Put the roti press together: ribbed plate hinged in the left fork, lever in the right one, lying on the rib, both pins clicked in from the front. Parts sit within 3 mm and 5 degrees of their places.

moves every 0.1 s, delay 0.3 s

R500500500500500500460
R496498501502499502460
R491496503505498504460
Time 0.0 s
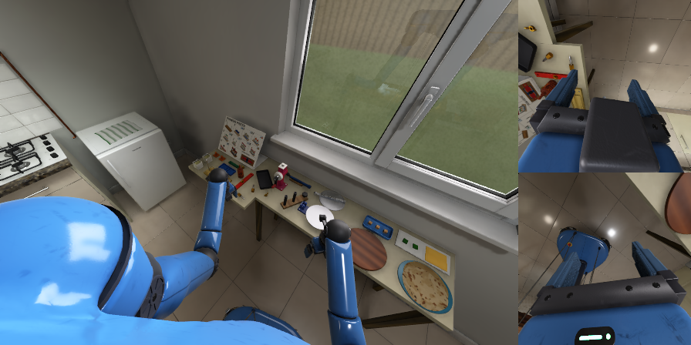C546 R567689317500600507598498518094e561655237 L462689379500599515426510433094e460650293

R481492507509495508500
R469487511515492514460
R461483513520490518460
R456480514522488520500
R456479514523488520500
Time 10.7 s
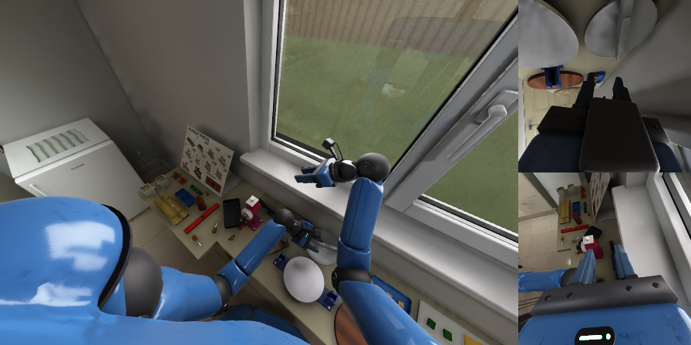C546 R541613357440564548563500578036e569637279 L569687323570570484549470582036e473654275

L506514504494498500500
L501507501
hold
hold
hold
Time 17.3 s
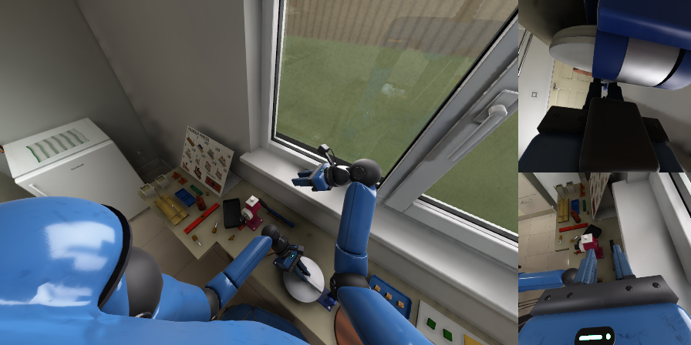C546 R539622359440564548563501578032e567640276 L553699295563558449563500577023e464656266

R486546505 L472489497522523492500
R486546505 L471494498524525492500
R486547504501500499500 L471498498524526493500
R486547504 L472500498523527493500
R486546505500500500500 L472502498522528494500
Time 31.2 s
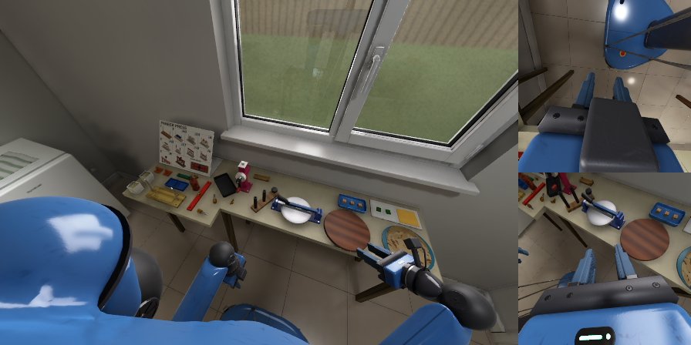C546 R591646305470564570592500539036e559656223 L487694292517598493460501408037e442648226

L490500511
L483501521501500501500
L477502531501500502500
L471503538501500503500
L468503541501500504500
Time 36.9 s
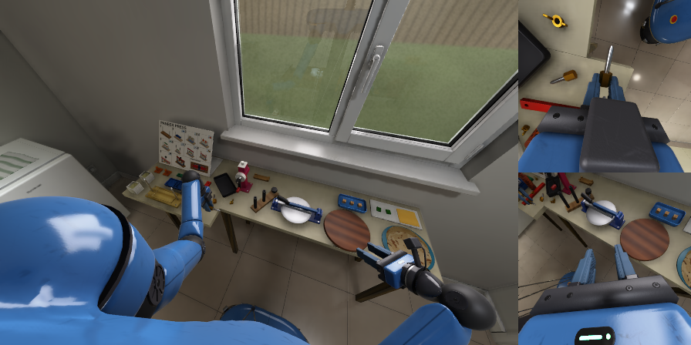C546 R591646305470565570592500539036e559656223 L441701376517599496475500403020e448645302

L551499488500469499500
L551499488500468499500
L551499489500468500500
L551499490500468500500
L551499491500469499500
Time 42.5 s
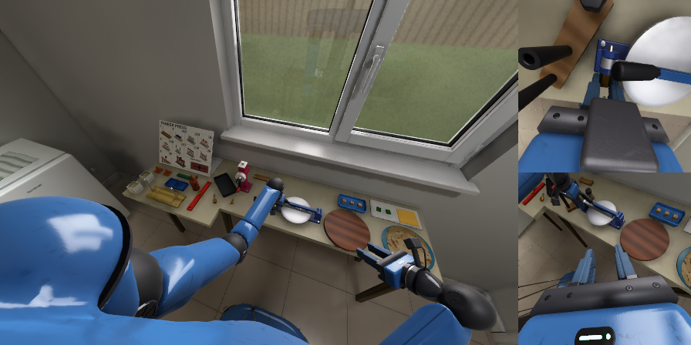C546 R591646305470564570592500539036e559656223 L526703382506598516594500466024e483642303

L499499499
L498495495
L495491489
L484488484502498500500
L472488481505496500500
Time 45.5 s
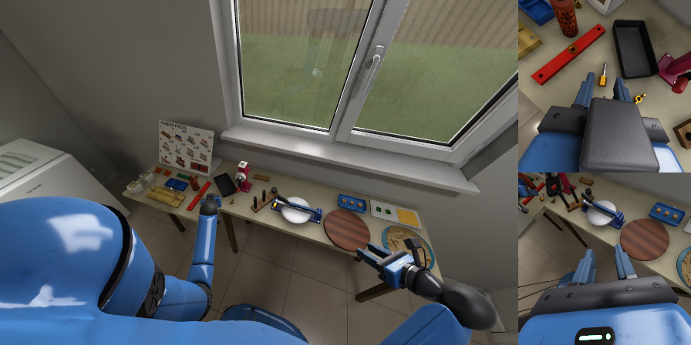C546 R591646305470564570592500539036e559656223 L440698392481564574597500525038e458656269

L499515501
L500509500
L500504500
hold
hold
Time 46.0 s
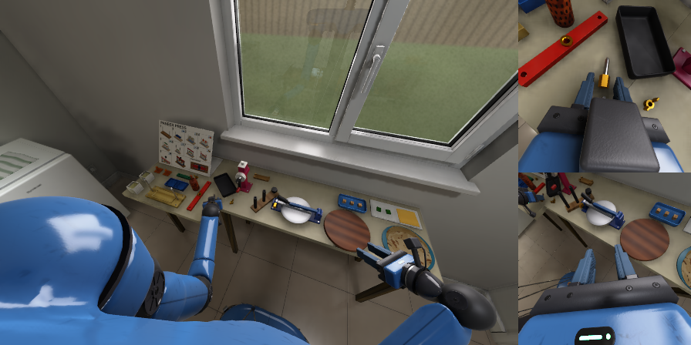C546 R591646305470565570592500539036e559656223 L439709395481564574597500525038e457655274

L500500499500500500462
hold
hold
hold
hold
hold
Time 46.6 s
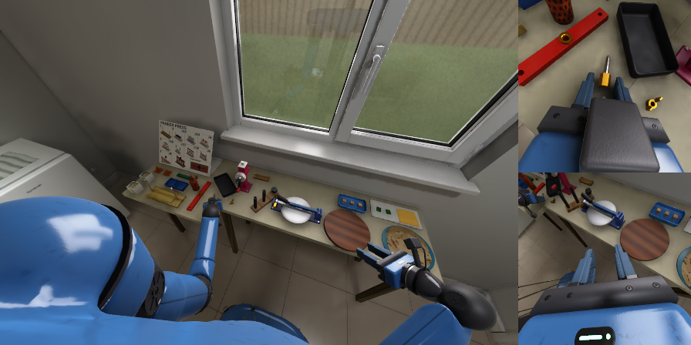C546 R591646305470564570592500539036e559656223 L439711395481564574597500525038e457655274

hold
hold
L500500500
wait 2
L500494500
L501487500
L505480496500501500500
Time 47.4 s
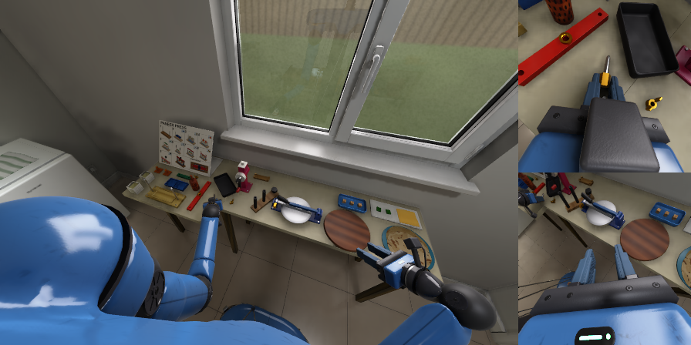C546 R591646305470564570592500539036e559656223 L439711395481564574597500525020e457655274

L511477491500502500500
L523481482500504500500
L534487474500505500500
L539492469501505500500
L541495469501506500500
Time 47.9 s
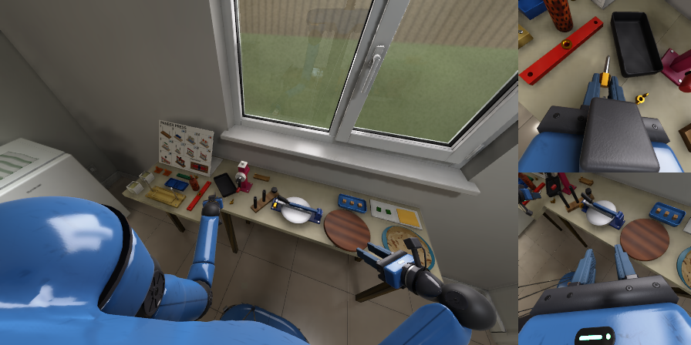C546 R591646305470565570592500539036e559656223 L442702392482565574597500523020e458655270

L542498470500506500500
L544498473500506500500
L546498476500507500500
L548498478500507500500
L549497480500507500500
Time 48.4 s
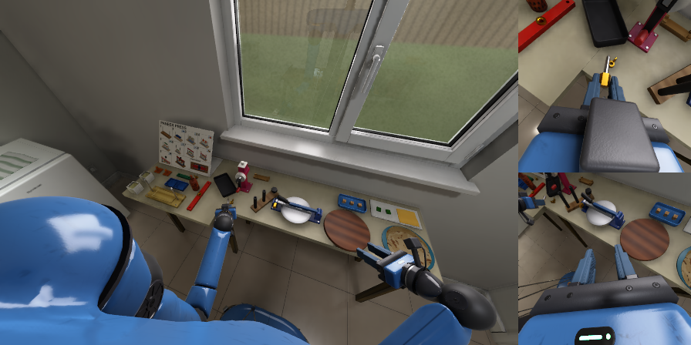C546 R591646305470564570592500539036e559656223 L464699376490564576599500513020e458656254

L550498482500506500500
L550498484500506499500
L551497486500507499500
L552497487500507500500
L552498487500507500500
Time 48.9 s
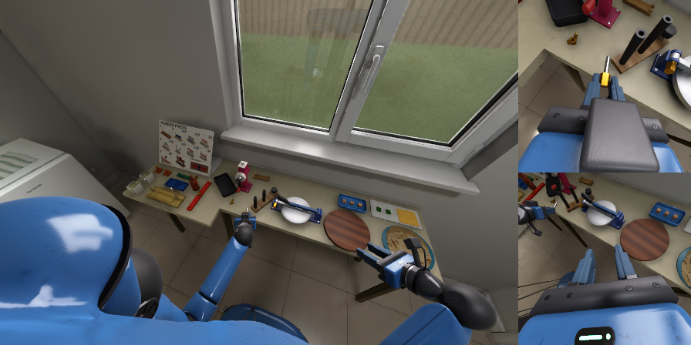C546 R591646305470564570592500539036e559656223 L491697365498564577600501501020e453655250

L552498488500507500500
L552497488500507499500
L552497489499506499500
L551497489499506500500
L552496490500507500500
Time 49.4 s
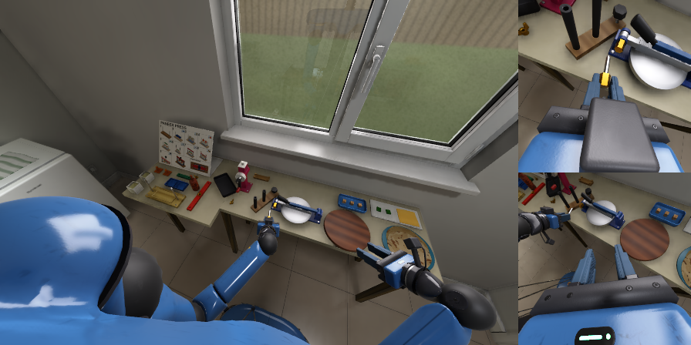C546 R591646305470565570592500539036e559656223 L516696358507564577600501490020e456656257

L552497490500507500500
L552497491500507500500
L551497492500506500500
L550497493500506499500
L547499495499506499500
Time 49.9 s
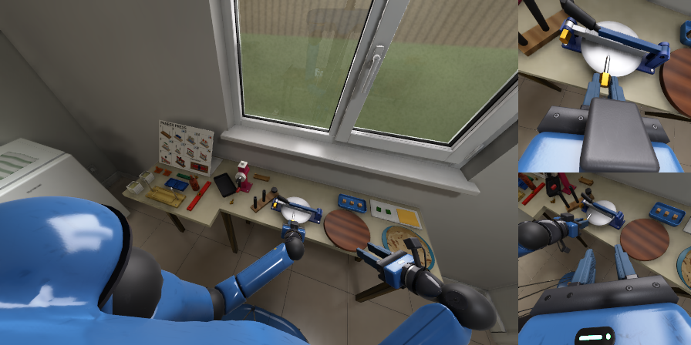C546 R591646305470565570592500539036e559656223 L548695352517564575597501477020e468655266

L539502498499505500500
L530504501500504500500
L517506504
L506507506
L501505504
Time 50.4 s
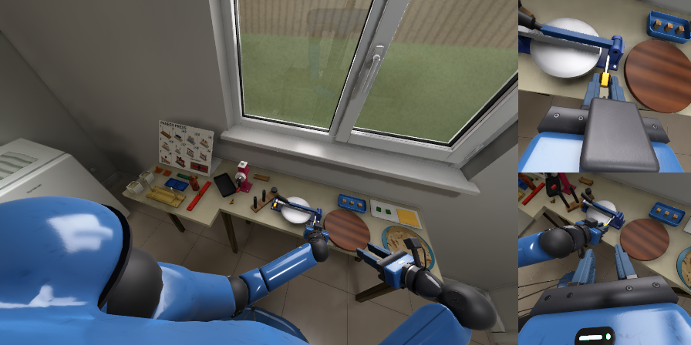C546 R591646305470565570592500539036e559656223 L573695350524564572595500468020e485651273

hold
hold
hold
L500500501
L500500502500499500500
L502500504
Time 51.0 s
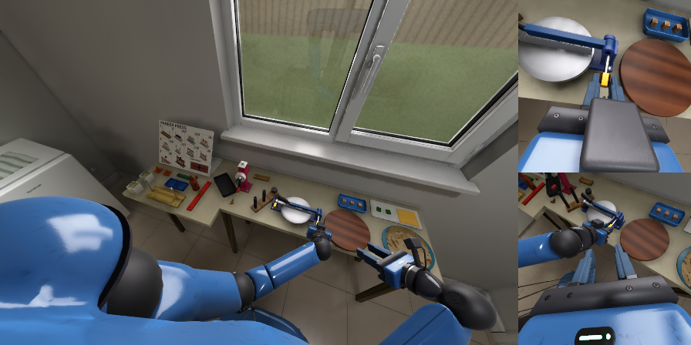C546 R591646305470564570592500539036e559656223 L576697352526564572594500466020e490649275

L503500507
L503499510
L504499510
L504499510
L504499509
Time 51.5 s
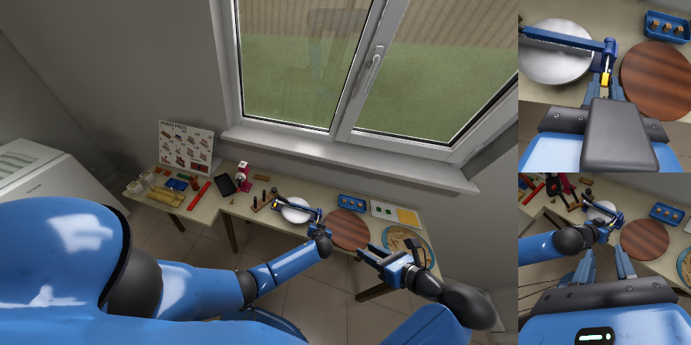C546 R591646305470564570592500539036e559656223 L577698355525564572595500467020e491649276

L504499509500500499500
L505500511
L505500512
L504500510
L504499510
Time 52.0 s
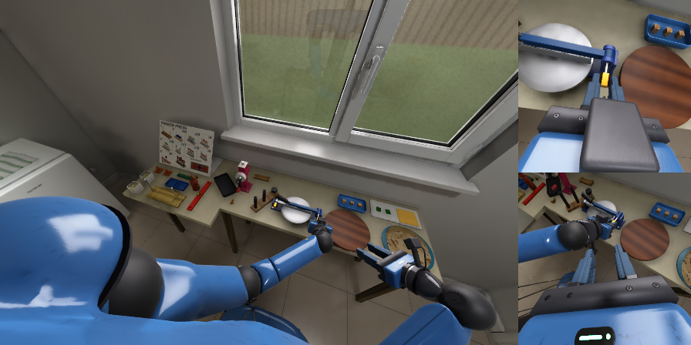C545 R591646305470564571592500539036e559656224 L578697359525565572595500468020e494647280

hold
hold
L506500514503501498500
L507501518504501498500
L508501521
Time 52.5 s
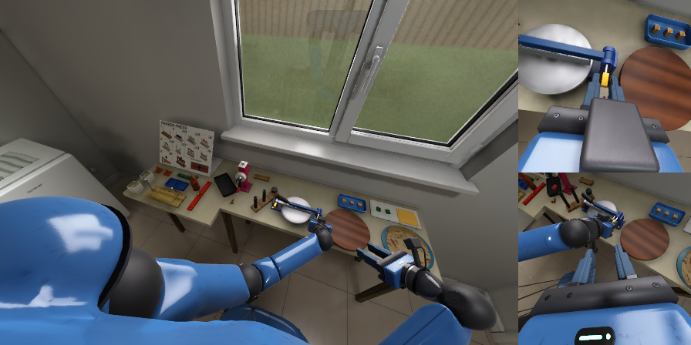C545 R591646305470564571592500539036e560656224 L579698360524565572595500468020e496646281

L509500524
L511501528
L509502525
L506501516502500499500
L506501516
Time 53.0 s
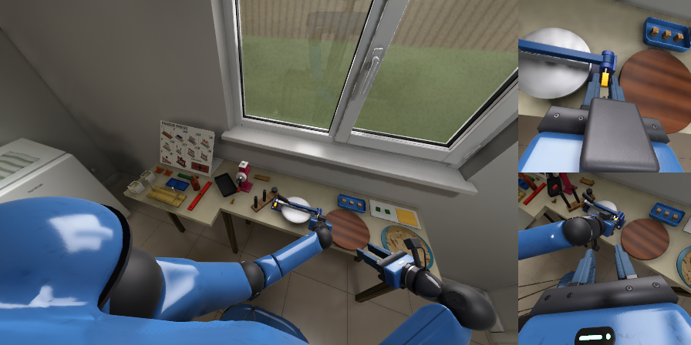C545 R591645306470564571592499539036e560656225 L580698365526564573594500467020e498645284

L504501511502500499500
L502500505501500499500
L500499500
L499499496500500499500
L499499496
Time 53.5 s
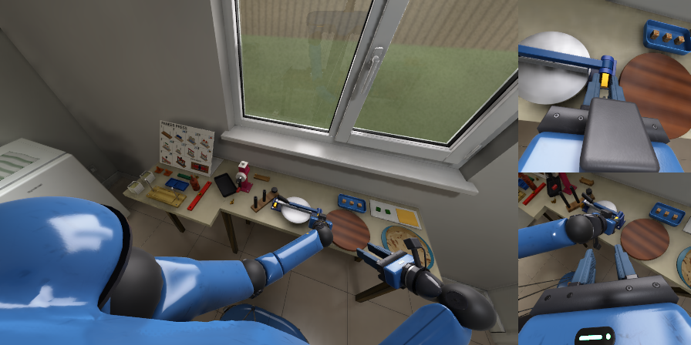C545 R591645305470564571592500539036e560656225 L581698365525564572594500467020e499644285

L499499497500500500500
hold
hold
L500499499
L500499501500500500518
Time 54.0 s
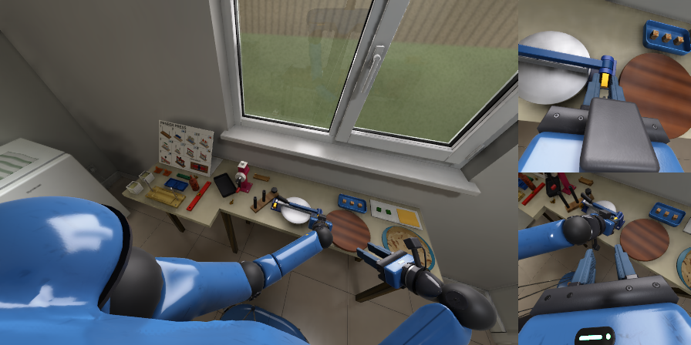C546 R591646305470565570592500539036e559656223 L580698363526564572594499467020e496645281

L501499501
hold
hold
L499501500
hold
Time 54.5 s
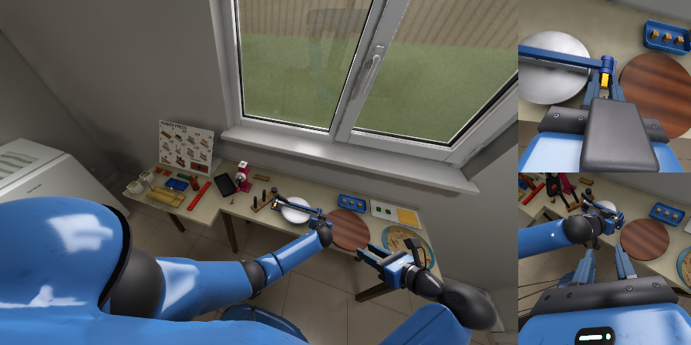C546 R591646305470564570592500539036e559656223 L580697364526564572594499467028e497645282

L499499499
L498495495
L496490489
L493482480
L490475472
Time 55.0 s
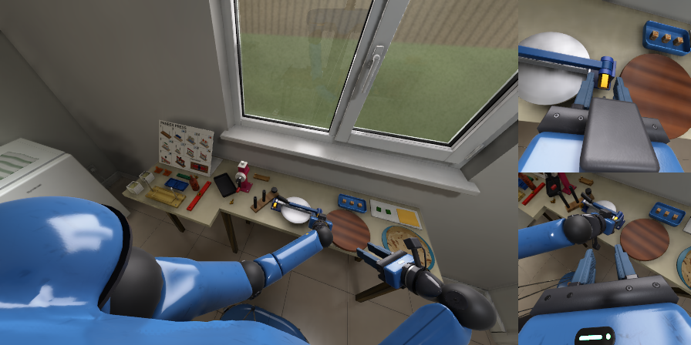C546 R591646305470564570592500539036e559656223 L580697363526564572594499467038e497645282

L488470469
L489471470
L492479478
L495487487
L498494494
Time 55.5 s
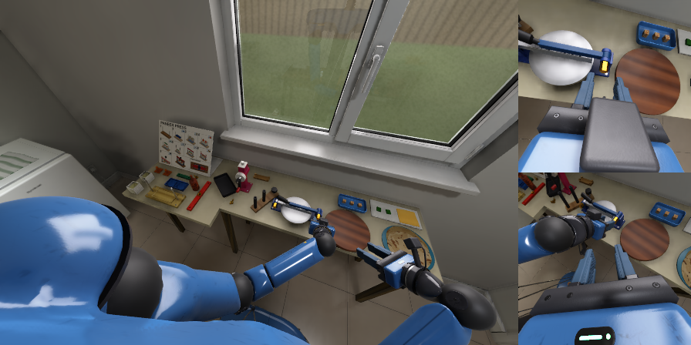C546 R591646305470564570592500539036e559656223 L575685350526564572594499467038e489650275

hold
hold
hold
hold
hold
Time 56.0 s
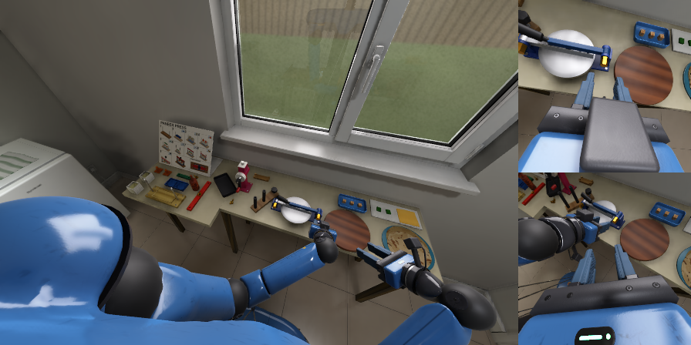C546 R591646305470564570592500539036e559656223 L573680345526564572594499467038e485651271

hold
hold
hold
hold
hold
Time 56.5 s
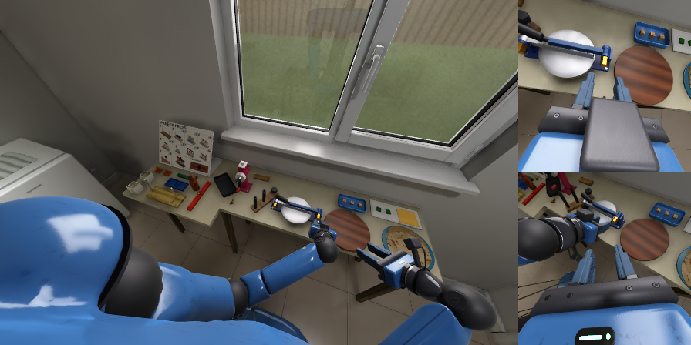C546 R591646305470564570592500539036e559656223 L573680345526564572594499467038e485651271

hold
hold
hold
hold
hold
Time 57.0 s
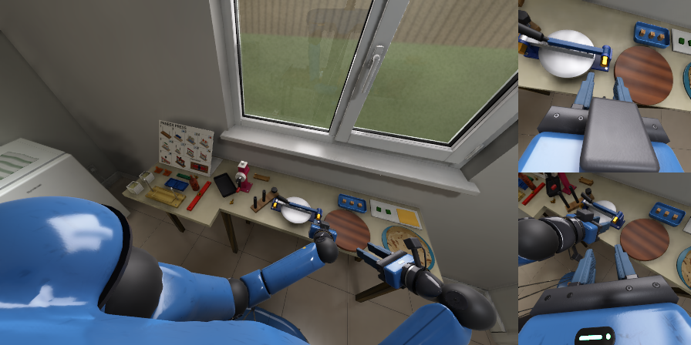C546 R591646305470564570592500539036e559656223 L573680345526564572594499467038e485651271

done
